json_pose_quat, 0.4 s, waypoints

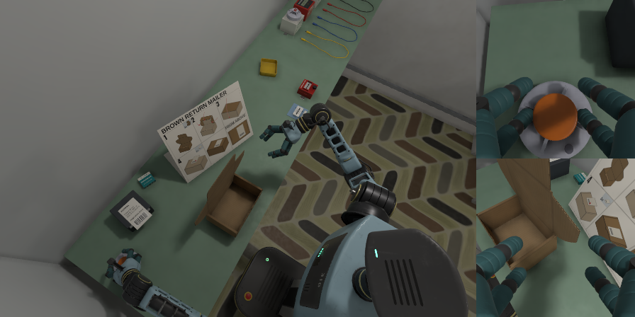R 430 -336 261, 49 62 -61, 79 -61 0, 63, tips 19 -40 131, 19 40 131, -19 40 131, -19 -40 131. L 677 293 59, 68 -7 -73, -11 -99 0, 43, tips 19 29 131, 19 -30 131, -19 -31 131, -19 30 131. Base. Camera 331 176 1094, 18 -42 -89, -85 -52 8
{"right": {"position": [0.430, -0.336, 0.261], "rotation": [0.192, -0.807, -0.395, -0.395], "gripper": 0.063, "thumb": [0.019, -0.040, 0.131], "index": [0.019, 0.040, 0.131], "middle": [-0.019, 0.040, 0.131], "ring": [-0.019, -0.040, 0.131]}, "left": {"position": [0.677, 0.293, 0.059], "rotation": [0.019, 0.929, -0.051, 0.366], "gripper": 0.043, "thumb": [0.019, 0.029, 0.131], "index": [0.019, -0.030, 0.131], "middle": [-0.019, -0.031, 0.131], "ring": [-0.019, 0.030, 0.131]}, "base": [0.000, 0.000, 0.000]}

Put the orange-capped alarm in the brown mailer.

{"right": {"gripper": 0.064, "ring": [-0.019, -0.039, 0.131]}, "left": {"gripper": 0.011, "thumb": [0.019, 0.016, 0.128], "index": [0.019, -0.010, 0.126], "middle": [-0.019, -0.010, 0.126], "ring": [-0.019, 0.010, 0.126]}}
